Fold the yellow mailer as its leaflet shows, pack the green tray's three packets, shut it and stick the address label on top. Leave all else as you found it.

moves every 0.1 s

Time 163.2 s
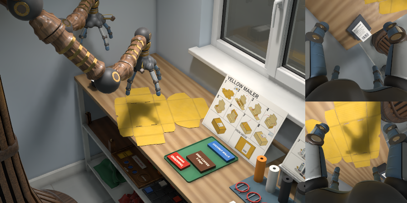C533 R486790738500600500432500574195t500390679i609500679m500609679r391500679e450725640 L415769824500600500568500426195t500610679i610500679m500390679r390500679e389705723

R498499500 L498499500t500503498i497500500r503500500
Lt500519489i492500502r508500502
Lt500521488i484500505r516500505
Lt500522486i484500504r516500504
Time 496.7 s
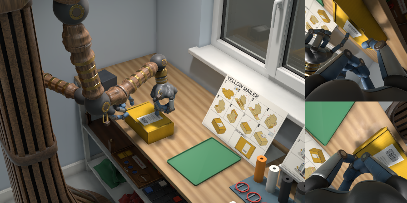C533 R517810695517596476445529578063t500516647i474498610m502599682r525513613e440747631 L465803706570555545454583470041t500537679i475506613m500476678r525491614e326743723

L469490528497500506500
R498506497m500501500 L478493519498499504500
R493507493m500501500 L489496509499499502500
R488507489 L497498503
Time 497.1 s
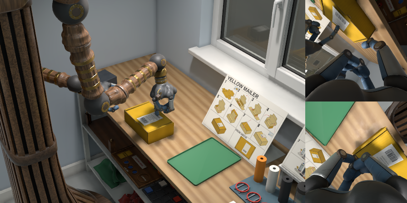C533 R516810694518595476446530579063t500516648i474498610m498599683r525513614e439748630 L455800715566562542448579466042t500537679i475506613m500475679r525491614e314738726

R484507487
R481507487
R480506486
R481506486m504500500
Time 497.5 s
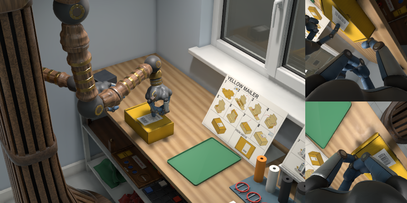C533 R510810691518595476447530579063t500516647i474498610m495599682r525513614e432749626 L455800716566562542448579467042t500537679i475506613m500475679r525491614e314738726

R482506487 L500500499
R482507487
R481507486
R481507486
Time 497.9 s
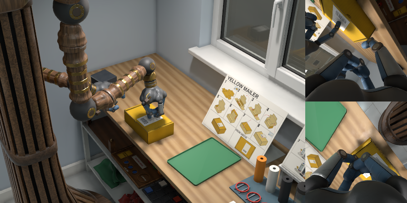C533 R503811686518595476447530580063t500516647i474498610m491599682r525513614e425749622 L455800715566562543448579467042t500536679i475506613m500475679r525491614e314738725

R482505487m505500500
R483505488
R489505491
hold
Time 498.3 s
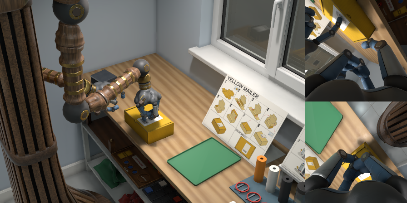C533 R497811682519595475447531579063t500516647i474498610m490598681r525513614e419749619 L455800715566562543448579467042t500536679i475506613m500475679r525491614e314738725

Rm505501501
R499505497m503500501
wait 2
Rm502500500
L500501499
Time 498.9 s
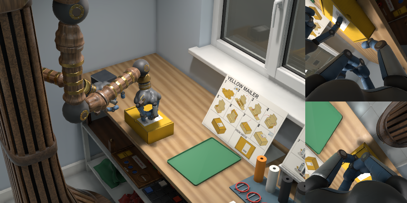C533 R497811682518595475446530579063t500516647i474498610m492599682r525513614e419749619 L455800715566562543448579467042t500537679i475506613m500475679r525491614e314738725

hold
Rm501500500
hold
hold
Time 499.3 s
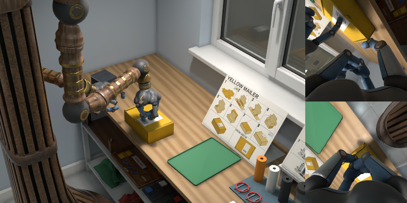C533 R497811682518595475446531578063t500516647i474498611m491599681r525513614e419749619 L455800715566562543448579467042t500537679i475506613m500475679r525491614e314738725

R499494497
R500484496
R504473492499500499500
R508469483503501500500
